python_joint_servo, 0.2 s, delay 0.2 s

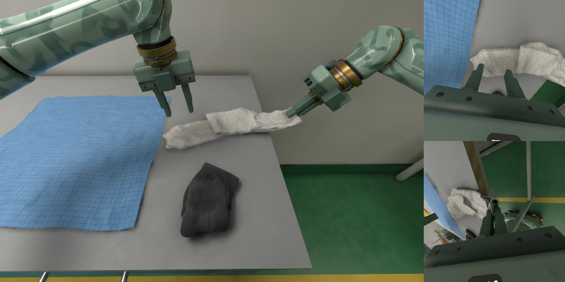R joints 104 50 -74 82 -95 95 1, 641 -223 181, 1 59 -81, 0 -81 -59, 5. L joints 118 25 -80 87 136 -117 -70, 608 79 225, 1 -14 -99, 13 -98 14, 45. Torso joints 98. Base. Head 0 48. Camera 269 0 486, 67 0 -74, 0 -100 0
right.servo_j([1.817, 0.878, -1.290, 1.431, -1.658, 1.660, 0.026])
right.gripper.move(0.005)
left.servo_j([2.060, 0.428, -1.397, 1.512, 2.380, -2.038, -1.222])
left.gripper.move(0.045)
torso.move(0.098)
base.move(0.000, 0.000, 0.000)
head.move(-0.001, 0.839)

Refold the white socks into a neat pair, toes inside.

right.servo_j([1.816, 0.892, -1.289, 1.424, -1.656, 1.664, 0.001])
right.gripper.move(0.000)
left.servo_j([2.046, 0.470, -1.392, 1.543, 2.374, -2.033, -1.230])
head.move(-0.001, 0.841)
